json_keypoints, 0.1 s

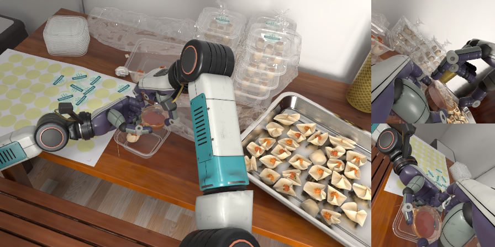R 570 -194 168, 0 0 -100, 35 94 0, 36, tips 15 9 116, 15 86 117, 7 34 78, -8 29 70, -17 31 62. L 572 -187 140, 0 -100 0, -100 0 0, 20, tips 15 -19 122, 14 -75 123, 7 -32 70, -8 -28 65, -17 -31 57. Camera 85 -396 733, 64 17 -75, 33 -94 7
{"right": {"points": [569.6, -194.8, 288.0, 559.9, -220.3, 167.9, 579.3, -168.2, 168.1], "thumb": [15.0, 9.2, 116.0], "index": [15.3, 86.0, 116.9], "middle": [6.6, 33.5, 77.9], "ring": [-7.6, 28.6, 70.2], "little": [-17.1, 30.5, 62.3]}, "left": {"points": [572.0, -66.8, 140.1, 552.4, -186.8, 139.6, 592.2, -186.7, 139.7], "thumb": [14.5, -19.2, 121.6], "index": [14.2, -75.4, 122.8], "middle": [6.6, -32.5, 69.6], "ring": [-7.7, -28.4, 64.5], "little": [-16.9, -30.6, 56.6]}}

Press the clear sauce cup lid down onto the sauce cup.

{"right": {"points": [570.0, -195.0, 289.4, 559.8, -221.7, 169.3, 580.3, -167.0, 169.6], "thumb": [15.1, 8.2, 117.2], "index": [15.4, 86.8, 117.9], "middle": [6.6, 35.5, 85.9], "ring": [-8.6, 29.6, 73.3], "little": [-17.6, 31.6, 67.1]}, "left": {"points": [572.0, -66.8, 139.9, 559.8, -186.8, 139.3, 584.7, -186.7, 139.4], "thumb": [16.0, -34.4, 118.5], "index": [16.3, -58.9, 120.7], "middle": [6.6, -32.7, 69.5], "ring": [-7.9, -28.5, 63.0], "little": [-16.4, -30.6, 57.2]}}
